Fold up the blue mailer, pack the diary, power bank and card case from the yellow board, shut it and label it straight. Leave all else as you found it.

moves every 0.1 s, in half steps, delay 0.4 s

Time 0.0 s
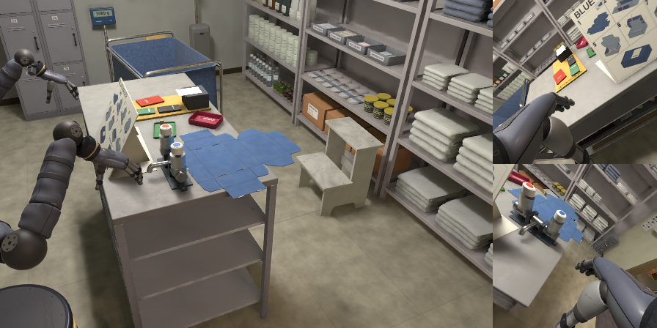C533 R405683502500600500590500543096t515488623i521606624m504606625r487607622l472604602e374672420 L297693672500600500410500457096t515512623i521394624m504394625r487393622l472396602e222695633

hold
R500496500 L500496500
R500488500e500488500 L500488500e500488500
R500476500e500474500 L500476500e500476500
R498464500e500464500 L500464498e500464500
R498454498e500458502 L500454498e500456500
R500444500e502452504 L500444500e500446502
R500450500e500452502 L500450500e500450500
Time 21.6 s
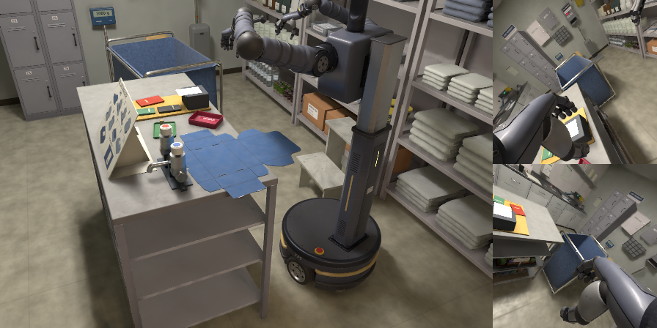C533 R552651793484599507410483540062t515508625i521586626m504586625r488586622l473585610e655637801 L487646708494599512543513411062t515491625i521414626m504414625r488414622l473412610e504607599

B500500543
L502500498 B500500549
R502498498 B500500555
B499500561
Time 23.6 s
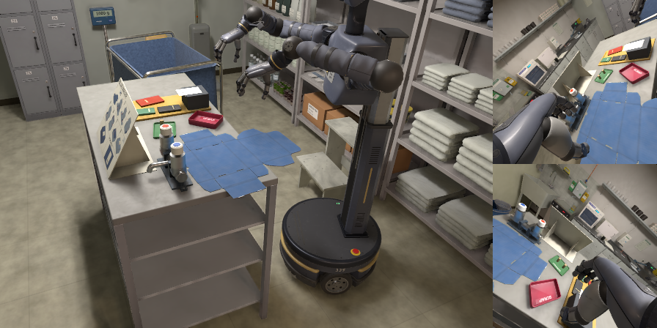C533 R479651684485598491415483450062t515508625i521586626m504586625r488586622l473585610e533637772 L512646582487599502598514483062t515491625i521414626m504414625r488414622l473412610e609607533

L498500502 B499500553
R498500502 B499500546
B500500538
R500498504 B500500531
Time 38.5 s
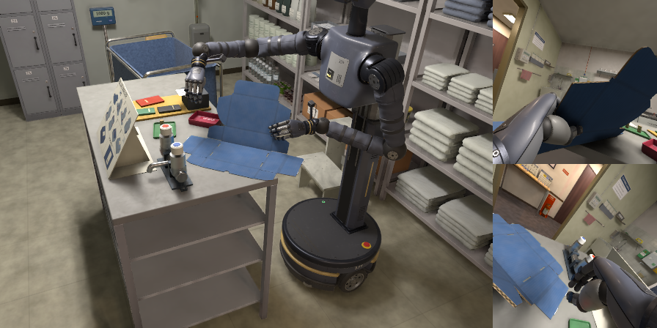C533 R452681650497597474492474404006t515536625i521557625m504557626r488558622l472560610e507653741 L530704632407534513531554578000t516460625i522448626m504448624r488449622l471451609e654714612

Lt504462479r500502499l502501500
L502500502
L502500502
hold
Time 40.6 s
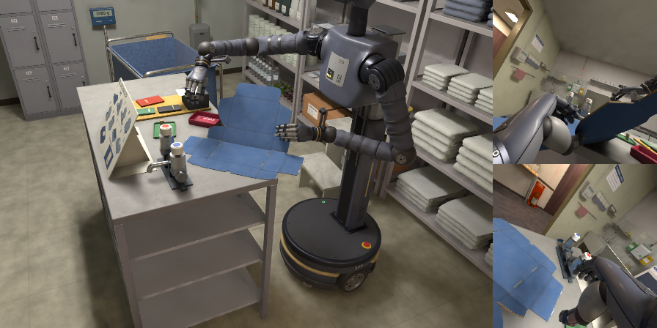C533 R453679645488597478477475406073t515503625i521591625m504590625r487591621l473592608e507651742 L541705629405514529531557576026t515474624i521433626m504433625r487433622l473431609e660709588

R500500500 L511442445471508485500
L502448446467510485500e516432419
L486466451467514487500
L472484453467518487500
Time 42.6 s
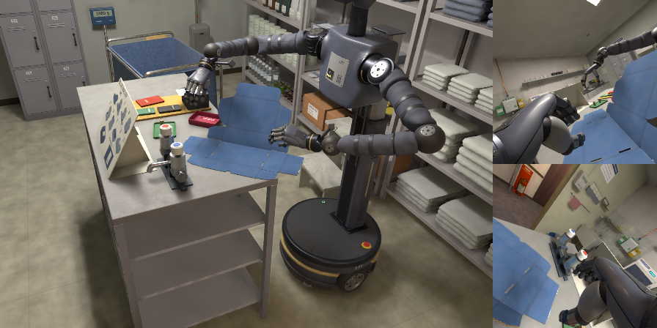C533 R452679642483597480470476408073t515503625i521591625m504590625r487591621l473592608e507651742 L531693586444569546570569483025t515474624i521433626m504433625r487433622l473431609e643653530

R502500500 L466498466473518489500
R512500495 L454498468473514489500
R524502491500502500500 L445498475478508491500
R553506480502508502500 L435500485484502495500
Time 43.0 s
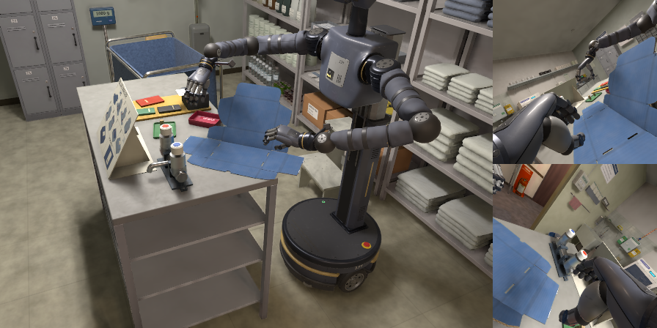C533 R452679642483597480470476408073t515503625i521591625m504590625r487591621l473592608e507651742 L526693580452578540571562466025t515474624i521433626m504433625r487433622l473431609e634642527

R585508468502512504500 L428500495488498499500
R600510463502514506500e502504504 L422502502492492500500
R600510463502514506500e498506490 L418504506496490502500
R600510461502512504500 L416506510498488504500
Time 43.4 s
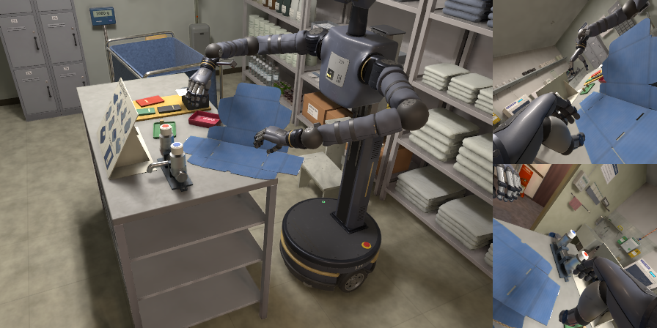C533 R456679641483597480469476408073t515503625i521591625m504590625r487591621l473592608e507651743 L516693574460587530571550450025t515474624i521433626m504433625r487433622l473431609e619632528

R602510459502514504500 L412506510498488504500
R604510459502514504500 L410506510498486504500
R604508457500514504500 L413504514498486504500
R604508457500512504500 L417506524498486504500
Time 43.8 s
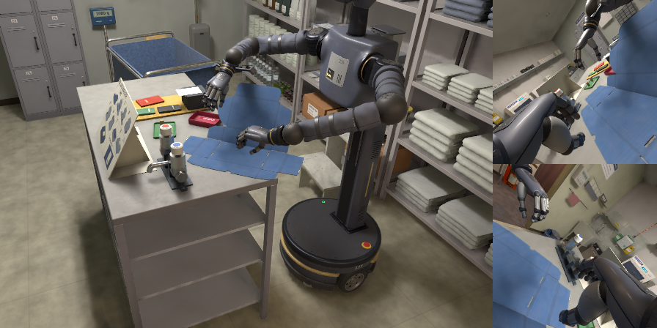C533 R477681633477596484461476411073t515503625i521591625m504590625r487591621l473592608e507653741 L499694574459588524574547452025t515474624i521433626m504433625r487433622l473431609e603632531

R606508455502510504500e489522402 L421506534496484504500
R604508455502510504500 L428510545496482506500
R602506455502510504500 L432508555496482506500
R604506455502510502500 L437510563496480506500
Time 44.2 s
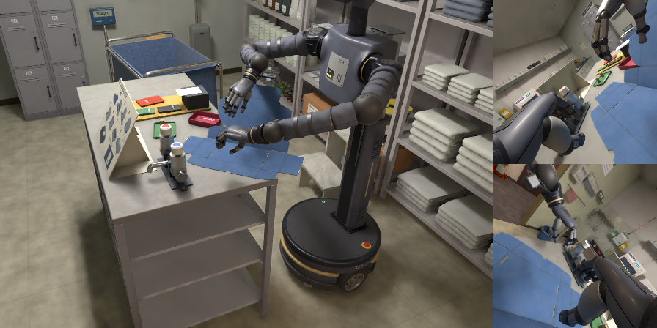C533 R499683624472595487453475415073t515503625i521591625m504590625r487591621l473592608e504659727 L480695577455587519577549458025t515474624i521433626m504433625r487433622l473431609e588635538

R604506455502510504500 L437510567496480506500
R602508455502510504500e536512372 L437512569496480504500
R598510457502508504500e545508380 L439512567496480504500
R577528470502506502500e540516418 L441512565496482506500
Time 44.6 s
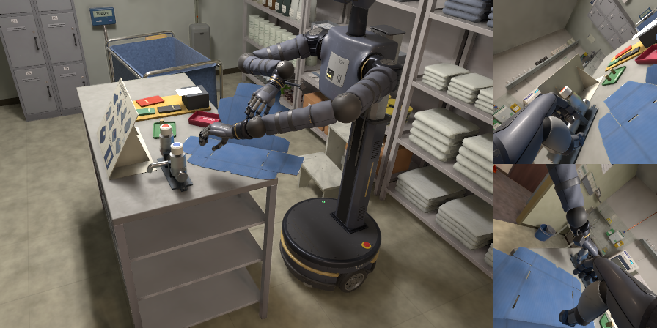C533 R521685615469595490447474419073t515503625i521591625m504590625r487591621l473592608e505664702 L464697586450586511580550467025t515474624i521433626m504433625r487433622l473431609e574639548

R547554488502504500500 L445516561496484506500
R518580503500502500500 L452532544498486504500
R503598514 L461552526498490502500
R497592516500500500500e504534534 L474558507
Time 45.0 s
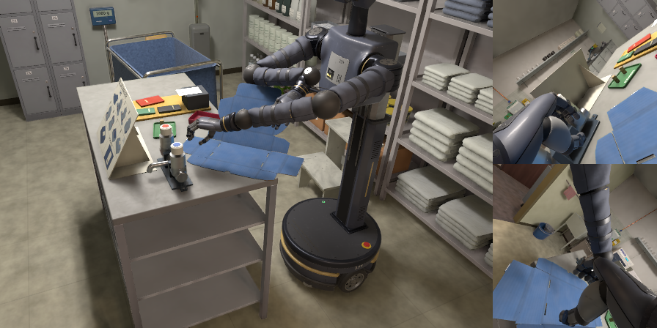C533 R542687606466594494443474422073t515503625i521591625m504590625r487591621l473592608e513667678 L451699600446584501582552477025t515474624i521433626m504433625r487433622l473431609e562643563

R499570512 L484548499
R502538506 L494530494
hold
hold
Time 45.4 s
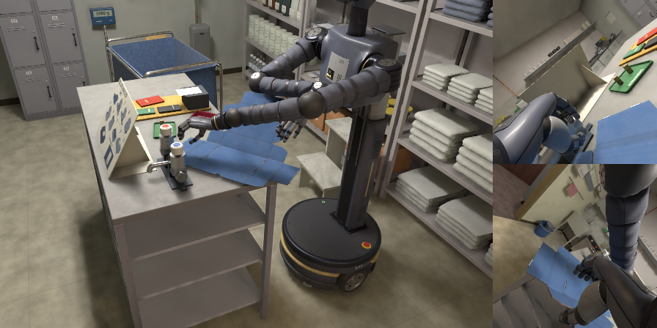C533 R545705607465594495441474423073t515503625i521591625m504590625r487591621l473592608e516675682 L441707608445583495583554484025t515474624i521433626m504433625r487433622l473431609e556653576

hold
R500500500 L500500500
hold
R500492500500496500500t500505500i500493500m500493500r500493500l499493501 L504492502t500501500i500498500m500498500r500498500l500498500
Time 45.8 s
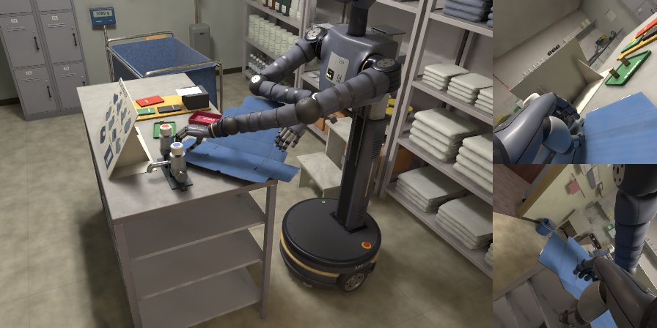C533 R546712608465594495441474423073t515503625i521591625m504590625r487591621l473592608e516677684 L440713608445583495582554484025t515474624i521433626m504433625r487433622l473431609e556657578

R500476502500490498500t500511500i500488500m500488500r500488500l499488501 L514474507
R502454506498482496500i500488500m500488500r500488500l500489500 L527454511i500499500e504456464
R504434508498474492500t500510500i500488500m500488500r500488500 L539440514498502500500e510442453
R504420508498466492500t500509500i500488500m500488500r500488500l500493499 L549438510494508502500e519444445
R504412508496464492500t500509500i500495500m500495500r500495500l500495500 L554450500488516507500e531460438
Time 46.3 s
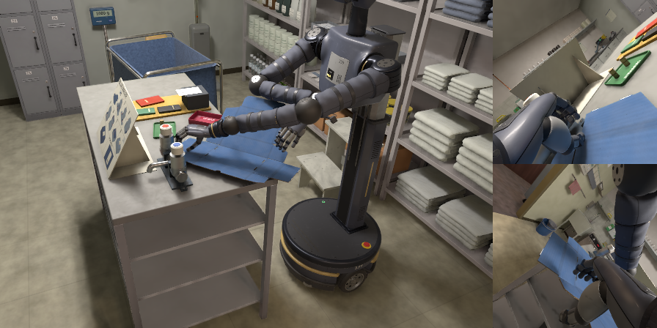C533 R545711608466594494443474422067t515505625i521587625m504587625r487588622l473587610e515676685 L440711608444583495582554484027t515474624i521432626m504432625r487432622l473430609e556655576

R504410508496464490500t500509500i500495500m500495500r500495500l500495500 L556460489484522511500e539474436
R502412508496464490500t501506499i500495499m500497499l500496500 L557470481480526511500
R498418510493468488500t500501500i500498500m500498500r500498500l500499500 L559474477478528511500
R492428510491478482500t500506498i500497499m500498499r500499500l500498500 L559474477479530513500
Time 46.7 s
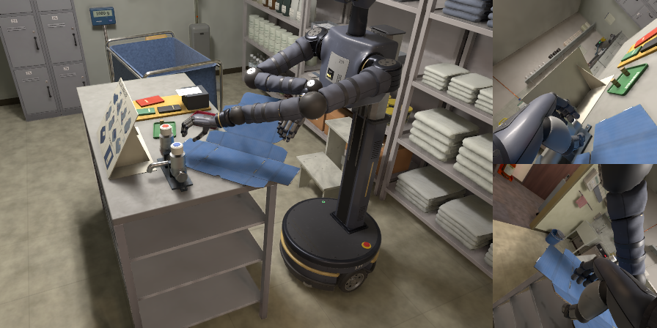C533 R546696609472595486459475412039t515518625i521571625m504571626r487572622l473576609e508666692 L449699610443582494581555479028t515474624i521432626m504431625r487431622l473429609e561645565

R484442511489488476500t501517496i500493499m500496499 L557474479479530513500
R476456511487498473500t500502500i500499500m500499500 L557476477479530513500
R469466513485508469500t500496502i500503501m500501501e499508568 L557476477479528513500
R467472514482512467500t499491502 L557476477479528513500
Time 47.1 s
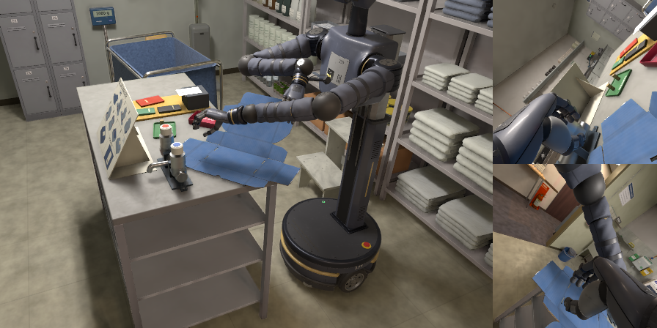C533 R547678611485596476479473406029t515524624i521568625m504568625r487569622l473572609e503657702 L461693606435576494570557456028t515474624i521432626m504431625r487431622l473429609e571642551

R467472514482512467500 L557474477479530513500
R467472514482512467500m500501500 L557476477479530513500
R466472512482512467500 L557478475478528511500
R468474511482512467500 L557476475478528511500
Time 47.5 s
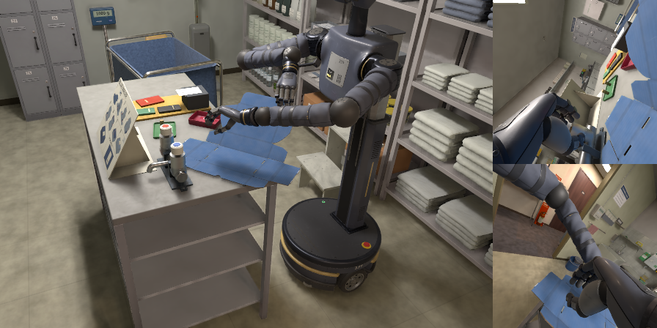C533 R543669613505594466473468409024t515528624i521567625m504567625r487569622l473571609e503658716 L473687602427568497552554434028t515474624i521432626m504431625r487431622l473429609e584642541

R469474513484512467500 L557476477479530513500
R469476513484512467500 L561478479481530513500
R468476511482512467500 L565480481480530511500
R468474511482512467500 L576482489482530509500
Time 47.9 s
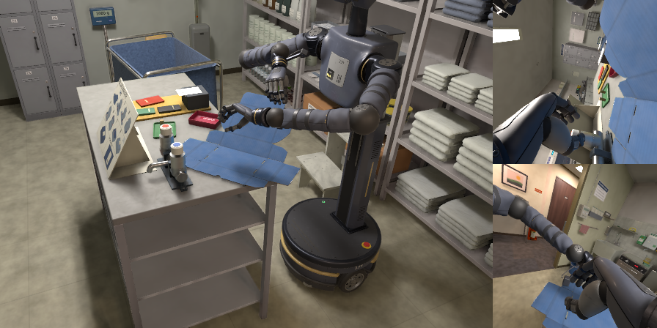C533 R536662615523585453457466417028t515526624i521568626m504568625r487569622l473571609e506662728 L485681597421561503532546417028t515474624i521432626m504431625r487431622l473429609e598644534

R469474513482512467500 L588488496484532507500
R469474513482512467500 L598492501486534505500
R471476515482512467500 L604494505488534505500
R469480519484514467500 L607496509488534505500
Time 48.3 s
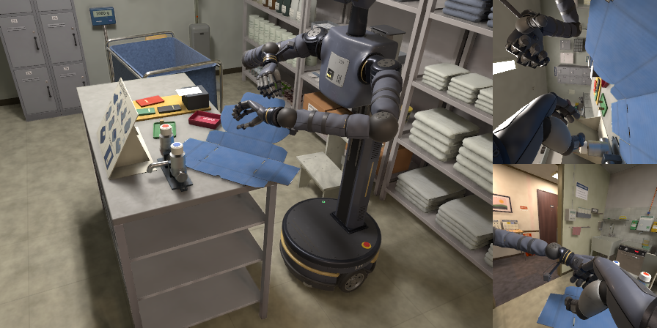C533 R530656617538571440442468425028t515526624i521568626m504569625r487569622l473571609e509666736 L499676593417555512509534406028t515474624i521432626m504431625r487431622l473429609e612647530

R465484528485516469500 L607498509488534503500
R460490538485520471500e530506553 L605496509488534503500
R458498548485524475500 L605496509488534503500
R457504558487526475500 L601496509488534505500
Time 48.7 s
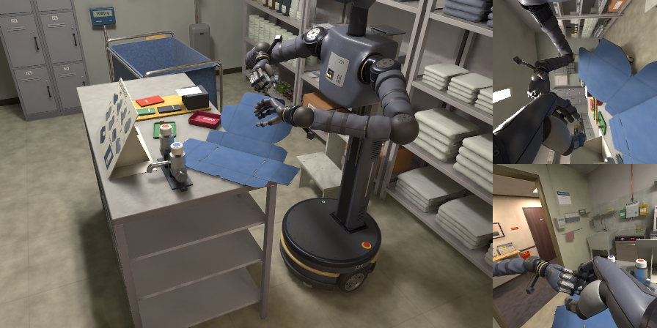C533 R524650620547552429428475435028t515526624i521568626m504569625r487569622l473571609e513669743 L520675594419553526484524404028t515474624i521432626m504431625r487431622l473429609e627647528

R453506564487526475500 L591502510488532509500
R451508566487528477500 L567508511491526514500
R453508564489528476500 L541518514493520522500
R453508564489528476500 L519526515493514528500
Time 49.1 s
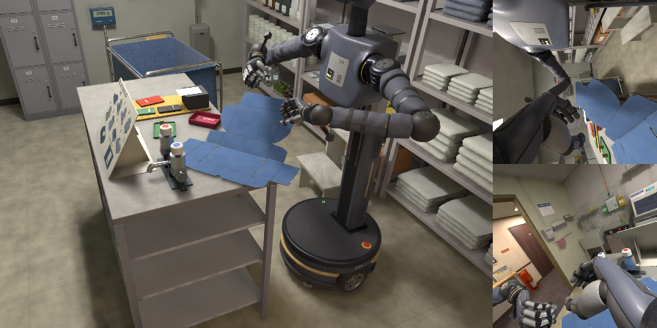C533 R515648628544533417415485449028t515526624i521568626m504569625r487569622l473571609e521670756 L543674596426554540460513409028t515474624i521432626m504431625r487431622l473429609e642643528

R451508564487528477500 L505532514493510532500
R453508562487530477500 L501532514496510536500
R453508562487530475500 L499532514496510536500
R453508564487528475500 L499532514494510536500
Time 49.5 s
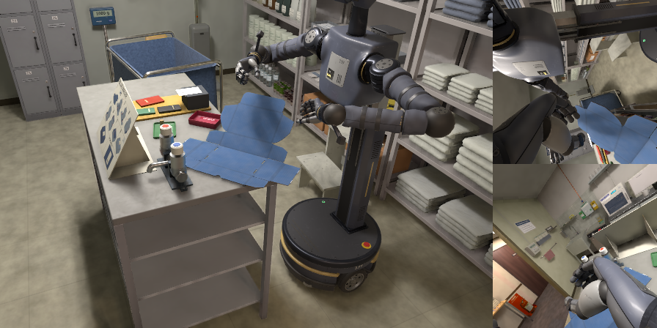C533 R504649642530519407405498469028t515526624i521568626m504569625r487569622l473571609e533668769 L556676599427547550444500417028t515474624i521432626m504431625r487431622l473429609e649641529

R451508564489528476500 L499534516494510536500
R453508562489530476500e541522510 L499534516494508536500
R455510560487530475500e540530504 L499532514496508536500
R461518558489528474500e540538496 L499532512496510536500
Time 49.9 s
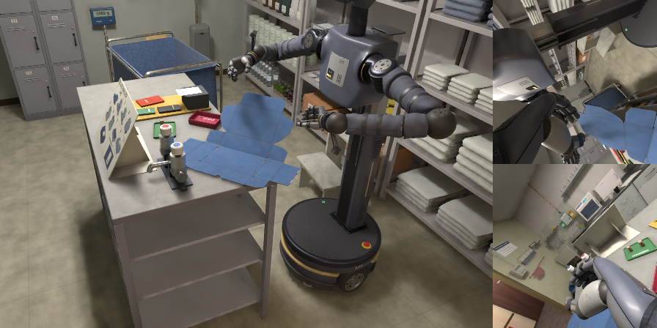C533 R493650656512505401401513489028t515526624i521568626m504569625r487569622l473571609e544670776 L556682602421529554440482422028t515474624i521432626m504431625r487431622l473429609e649644530

R468534554491528474500e542546490 L499532514494510536500
R484560545493526472500 L497532514494510536500
R498582538495524472500 L497532514494510536500
R508596534497524470500 L497532514494510536500
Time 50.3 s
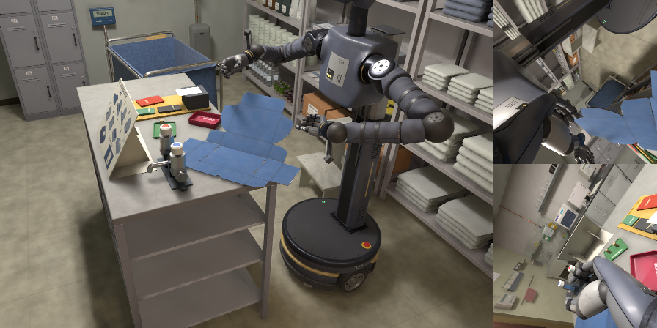C533 R483651669491496401405531508028t515526624i521568626m504569625r487569622l473571609e553675778 L555689605419509558443463427028t515474624i521432626m504431625r487431622l473429609e648648530

R511602530499524470500e569554473 L497532514494508538500
R513604529499524470500e567544473 L497532514496508538500
R511598528499522472500e559536475 L497530512496508534500
R509578522499518478500e545528478 L496524510495508526500
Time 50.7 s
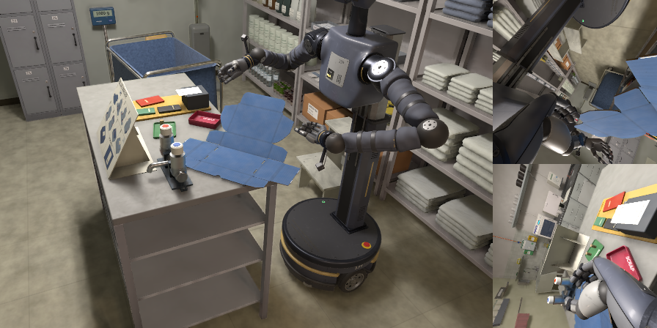C533 R479666679471495404416550523028t515526624i521568626m504569625r487569622l473571609e565687774 L555695609424490564450445433028t515474624i521432626m504431625r487431622l473429609e645654531

R505552514499512484500 L498516508497504516500
R502524506 L500506504498502508500
L500502500
hold
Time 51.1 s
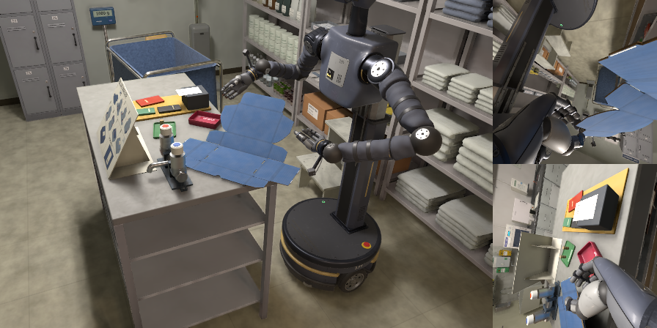C533 R481687685455502411433566535028t515526624i521568626m504569625r487569622l473571609e578695769 L554701611433474569462432438028t515474624i521432626m504431625r487431622l473429609e643662532

hold
hold
hold
hold
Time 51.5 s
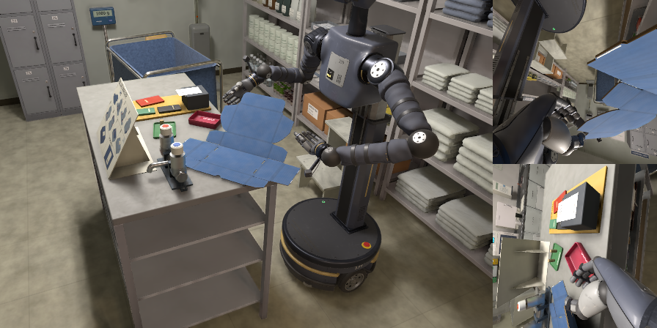C533 R481692687452504412438569537028t515526624i521568626m504569625r487569622l473571609e579696768 L554702612435471571465429439028t515474624i521432626m504431625r487431622l473429609e642663533

R500498500
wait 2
L491504518488500505500
L482506539480500509500
L472498547484500509500
L466490544492500504500
L462484544
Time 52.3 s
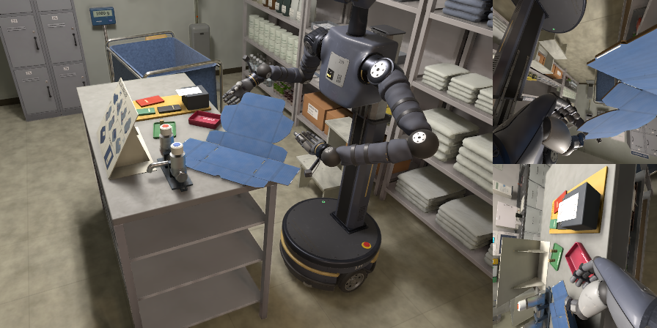C533 R482691686452504412438569537028t515526624i521568626m504569625r487569622l473571609e579696768 L554703614436473572466427441028t515474624i521432626m504431625r487431622l473429609e642663533

L464484540498500500500
L477490525
L492496508
hold
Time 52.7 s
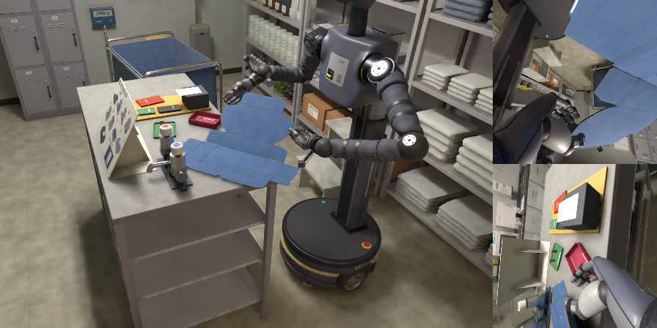C533 R481691686452504412438569537028t515526624i521568626m504569625r487569622l473571609e579696768 L547701623437475574469421447028t515474624i521432626m504431625r487431622l473429609e633667533

hold
hold
hold
Lt500495500i500506500m500505500r500506500l500505500
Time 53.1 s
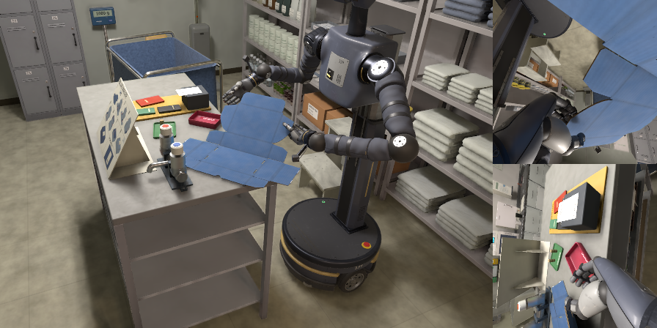C533 R481691686452504412438569537028t515526624i521568626m504569625r487569622l473571609e579696768 L544700627437476574469421447028t515474624i521432626m504431625r487431622l473429609e628667533

hold
Li500506500m500505500r500506500l500505500
Lt500496500i500506500m500505500r500506500l500505500
Lt500497500i500506500m500505500r500506500l500505500
Lt500497500i500506500m500505500r500506500l500506500
Lt500496500i500507500m500506500r500506500l500506500
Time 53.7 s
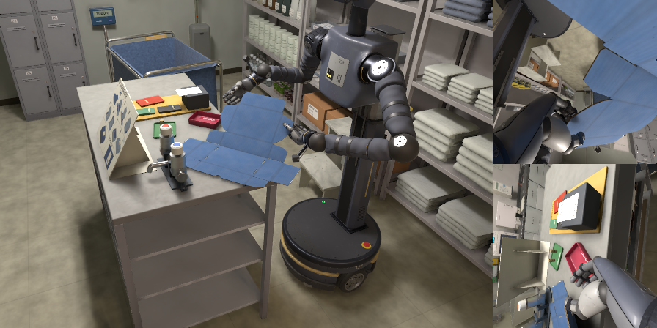C533 R481691686452504412438569537028t515526624i521568626m504569625r487569622l473571609e579696768 L544700627437476574469421447019t515470624i521437626m504436625r487436622l473433609e629667533

Lt500496500i500507500m500505500r500506500l500506500
Lt500496500m500506500r500506500l500506500
Lt500496500m500506500l500505500
L503498512502498500500t500499500i500503499m500502500l500504500
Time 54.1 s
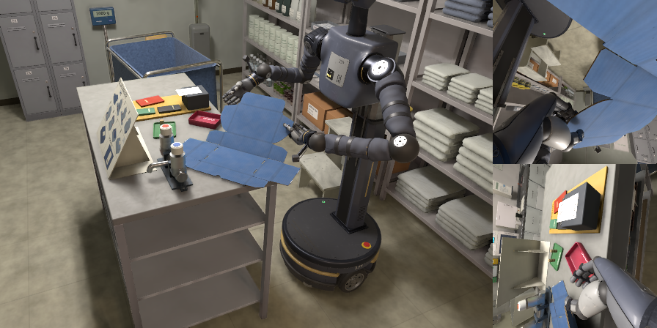C533 R481691686452504412438569537028t515526624i521568626m504569625r487569622l473571609e579696768 L544700627437476574469421447010t515467624i521443626m504441626r487443622l473440609e629667533

L507496530504492498500t501486495i499510496m500502498r500505499l500505500
L512494551508482496500t503473488i498517493m500505496
R500500500 L513492571510472496500t505464481i497521490m501508495r501506497
L508490580508466498500r502507497e414490504
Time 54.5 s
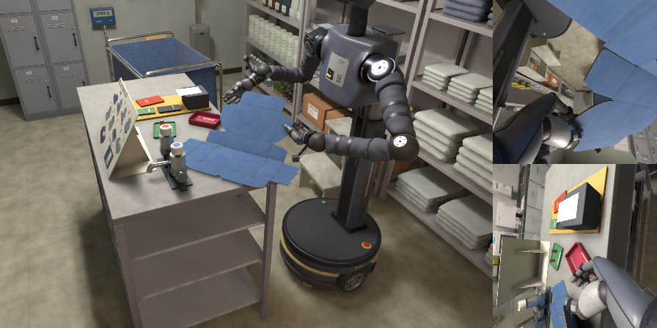C533 R481691686452504412438569537028t515526624i521568626m504569625r487569622l473571609e579696768 L544700627437476573469421447001t515464625i521448626m504448626r487448622l472446610e628668534

L499490572506464500500t505464481i496522489m501509496r502508496e382484509
L491500558500464498500m500508496r502507497e383504529
L482502551500464498500e400532547
L476504545498464498500
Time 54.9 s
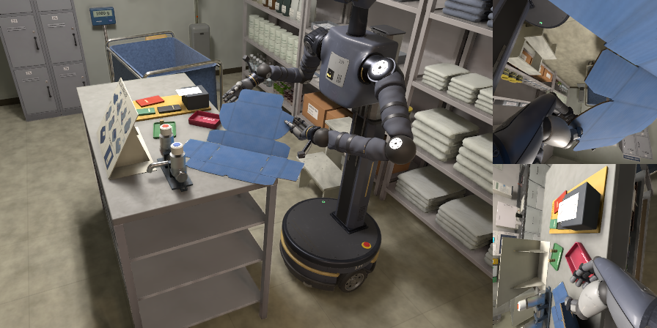C533 R482691686452504412438569537028t515526624i521568626m504569625r487569622l473571609e579696768 L546698639426473561477425438000t515462624i522450625m504449624r487450622l472451610e619669535

L468502536500462500500
L459500528500462500500
L451500518500460498500
L447502512500460498500
